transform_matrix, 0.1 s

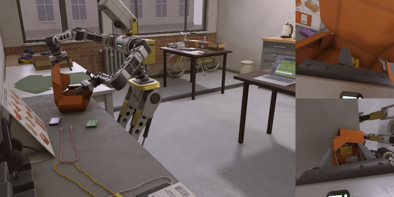R 493 -69 209, -25 0 -97, -97 -1 25, 79. L 477 71 98, 96 3 -29, 4 -100 4, 0. Base. Camera 771 1696 563, -43 -85 -31, -89 46 -2
right matrix: 0.007 -0.969 -0.248 0.493 -1.000 -0.006 -0.004 -0.069 0.002 0.248 -0.969 0.209; gripper: 0.079
left matrix: 0.288 0.042 0.957 0.477 0.047 -0.998 0.030 0.071 0.956 0.037 -0.290 0.098; gripper: 0.000
base: 0.000 0.000 0.000

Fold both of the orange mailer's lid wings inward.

right matrix: 0.006 -0.968 -0.249 0.505 -1.000 -0.006 -0.003 -0.075 0.002 0.249 -0.968 0.218; gripper: 0.090
left matrix: 0.331 0.035 0.943 0.478 0.041 -0.999 0.022 0.068 0.943 0.032 -0.332 0.113; gripper: 0.040
base: 0.000 0.000 0.001
